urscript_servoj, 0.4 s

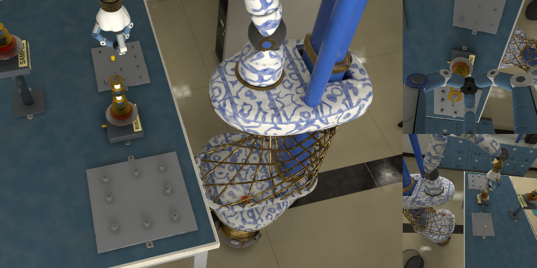R joints 20 16 14 98 -4 67 -166, 492 -65 1064, 1 0 -100, -94 33 -1, 19, tips 0 -18 132, 15 8 132, -16 9 132. Torso joints 531. Base. Camera 531 942 2028, -17 -55 -82, -97 25 3
servoj([0.3499, 0.2709, 0.2414, 1.7042, -0.0705, 1.1694, -2.8967])
rq_move(220)
set_thumb([0.000, -0.018, 0.132])
set_index([0.015, 0.008, 0.132])
set_middle([-0.016, 0.009, 0.132])
set_torso([0.531])
set_base([0.000, 0.000, 0.0000])

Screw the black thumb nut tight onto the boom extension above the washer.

servoj([0.2260, 0.3077, 0.3093, 1.6095, -0.0969, 1.2369, -2.8024])
rq_move(247)
set_thumb([0.000, -0.014, 0.129])
set_index([0.009, 0.005, 0.129])
set_middle([-0.009, 0.005, 0.128])
set_base([0.000, 0.000, 0.0001])
